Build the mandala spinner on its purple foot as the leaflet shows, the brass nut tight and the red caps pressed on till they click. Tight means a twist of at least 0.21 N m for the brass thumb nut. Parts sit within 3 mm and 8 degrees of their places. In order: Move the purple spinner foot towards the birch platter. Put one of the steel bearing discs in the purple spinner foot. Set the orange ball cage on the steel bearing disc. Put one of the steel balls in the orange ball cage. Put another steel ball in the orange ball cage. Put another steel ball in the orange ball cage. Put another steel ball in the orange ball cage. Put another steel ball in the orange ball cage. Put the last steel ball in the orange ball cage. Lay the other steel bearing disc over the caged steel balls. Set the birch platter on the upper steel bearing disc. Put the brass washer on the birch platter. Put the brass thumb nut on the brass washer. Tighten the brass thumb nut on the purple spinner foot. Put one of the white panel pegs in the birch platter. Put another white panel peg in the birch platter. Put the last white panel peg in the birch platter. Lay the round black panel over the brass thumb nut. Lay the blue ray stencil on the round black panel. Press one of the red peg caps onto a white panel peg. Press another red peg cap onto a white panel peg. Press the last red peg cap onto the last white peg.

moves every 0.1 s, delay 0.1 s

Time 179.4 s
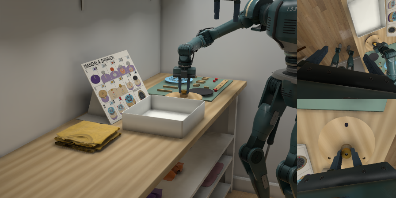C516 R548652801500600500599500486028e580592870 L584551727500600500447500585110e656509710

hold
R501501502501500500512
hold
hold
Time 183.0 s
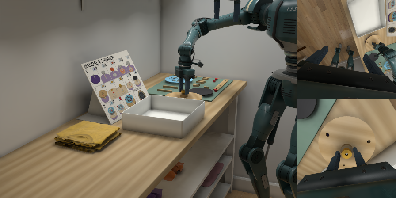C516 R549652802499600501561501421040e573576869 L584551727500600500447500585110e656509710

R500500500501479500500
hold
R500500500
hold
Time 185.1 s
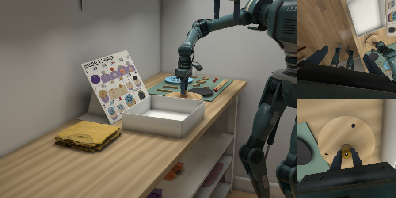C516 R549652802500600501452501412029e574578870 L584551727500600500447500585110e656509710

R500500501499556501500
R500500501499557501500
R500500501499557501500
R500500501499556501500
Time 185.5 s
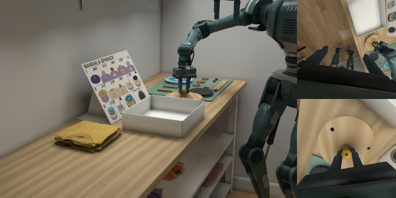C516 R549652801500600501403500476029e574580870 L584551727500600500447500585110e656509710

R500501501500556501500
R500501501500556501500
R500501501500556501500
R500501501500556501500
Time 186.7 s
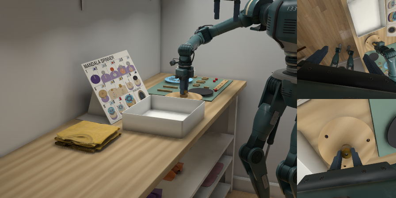C516 R549652801499600500562500579028e578587870 L584551727500600500447500585110e656509710

R500501501499556500500
R500501501499555501500
R500501501500547501500
R501501501500537501500
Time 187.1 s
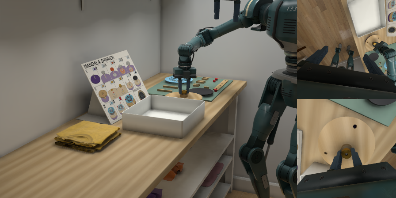C516 R548652801500600501599500510028e579591870 L584551727500600500447500585110e656509710

R501501501500521501500
hold
hold
hold
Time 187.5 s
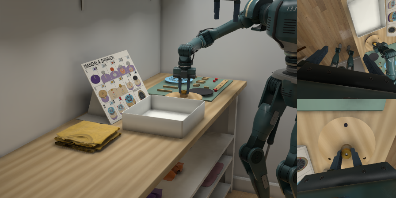C516 R548652801499600501599501484028e580592869 L584551727500600500447500585110e656509710

R500501501500500500512
hold
hold
hold
R500500499500492500500
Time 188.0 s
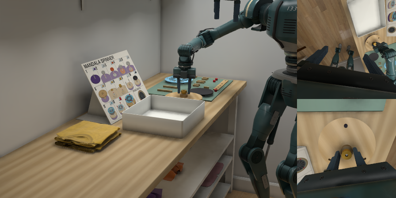C516 R549653802500600501599501484040e580592870 L584551727500600500447500585110e656509710

R500500499500479500500
R500500500500465500500
R500499500500453499500
R500499500501446499500
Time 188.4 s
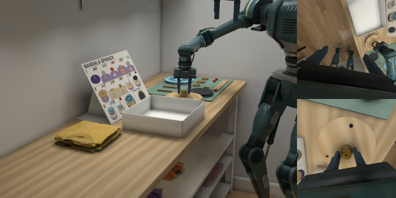C516 R549653802499600501599501512040e580591870 L584551727500600500447500585110e656509710

R500500499501444500500
R500501500500444500500
R500500500500444499500e496490502
R500499500501444499500
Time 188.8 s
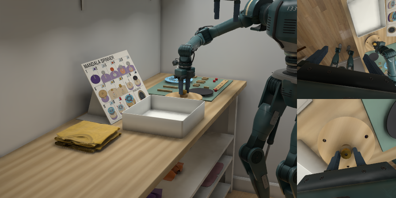C516 R549653802499600501560500580040e578588870 L584551727500600500447500585110e656509710

R500499500501443499500
R500500500500444499500
R500500500500444499500
R500500500500444500500
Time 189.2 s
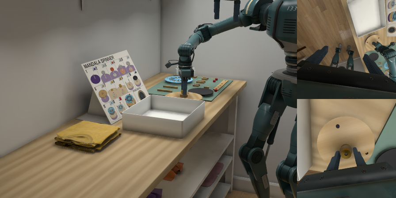C516 R549653802500600501481499598040e576585870 L584551727500600500447500585110e656509710

R499500500500444500500
R500500500501444499500
R500500500501444499500
R500500500500444499500
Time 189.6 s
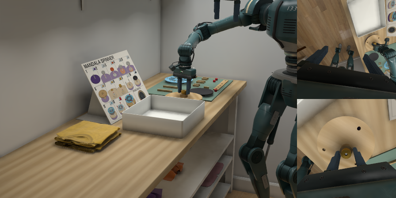C516 R549653802500600500421499562040e576582870 L584551727500600500447500585110e656509710

R500500500500444499500
R500499500500443500500
R500500500501443500500
R500500500501444499500
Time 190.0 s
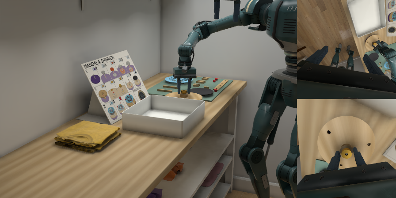C516 R549653802500600500404500473040e575580870 L584551727500600500447500585110e656509710

R500500499501444499500
R500500500500444499500
R500500500500443499500
R500500500501444500500e497492499
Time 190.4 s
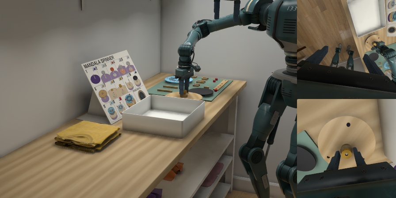C516 R549653802500600501454501411040e574579870 L584551727500600500447500585110e656509710

R500500500501445500500
R499499500501444499500
R500500500501444499500
R500500499500449499500
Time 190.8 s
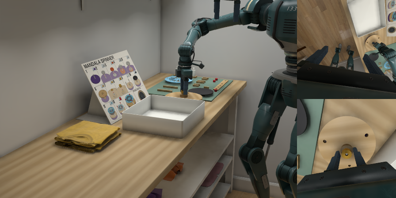C516 R549653802499600501524501403040e573576869 L584551727500600500447500585110e656509710

R500500500500458499500
R500500500500471500500
R500500500
R500500500500497500500
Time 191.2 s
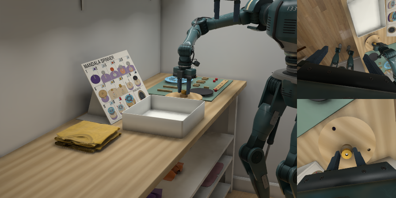C516 R549653802500600501582501443040e573575869 L584551727500600500447500585110e656509710

hold
hold
R500500499500500500460
hold
R500500500
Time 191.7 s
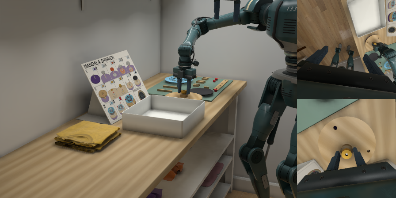C516 R549653802500600501584501446038e573575869 L584551727500600500447500585110e656509710

hold
hold
hold
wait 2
R500500500500507500500
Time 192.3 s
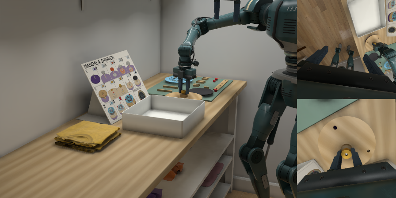C516 R549653802500600501584501446029e573575869 L584551727500600500447500585110e656509710

R500500500500520500500
R500500500500534501500
R500500500500545501500
R500500501500552501500
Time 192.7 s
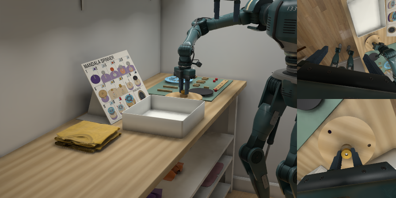C516 R549653802500600501560501420029e573576869 L584551727500600500447500585110e656509710

R500500501500554501500
R500500501499554501500
R500500500499554501500
R500500500500555501500
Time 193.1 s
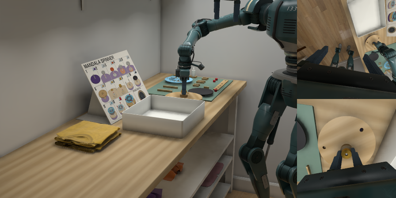C516 R549653802500600501485501401029e573577869 L584551727500600500447500585110e656509710

R500500500499555501500
R500500500499554501500e501501502
R500500501499554501500
R500500501499554501500
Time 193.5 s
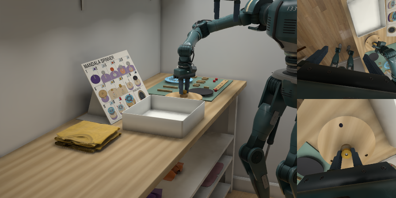C516 R549653802500600501419501442029e574579870 L584551727500600500447500585110e656509710

R500500500499555501500
R500500500499555501500
R500500501500554501500
R500500501500554501500
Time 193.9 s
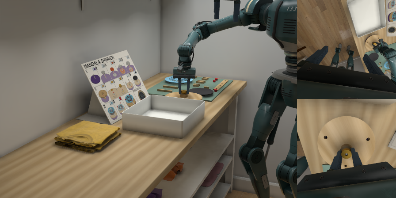C516 R549653802501600500402501518029e575581870 L584551727500600500447500585110e656509710

R500500501500554502500
R500500501500555502500
R500500501500554501500
R500501501500554501500
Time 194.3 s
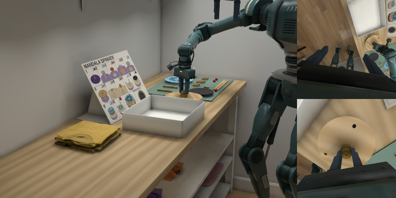C516 R549653801500600500444500583029e576583870 L584551727500600500447500585110e656509710

R500501501500555501500
R500501501500554501500
R500501501500555500500
R500501501500555500500e502503500
